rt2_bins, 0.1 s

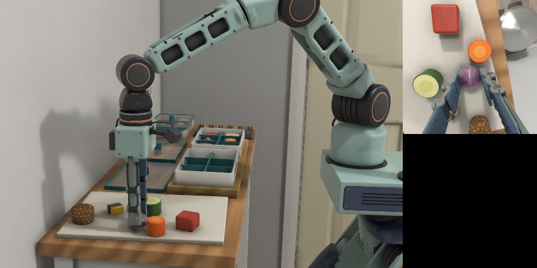R 527 307 47, 0 0 -100, 6 100 0, 36. Base. Camera 333 1313 459, 6 -97 -24, -100 -7 1

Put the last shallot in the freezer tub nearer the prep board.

0 128 129 140 128 128 128 200 128 128 128
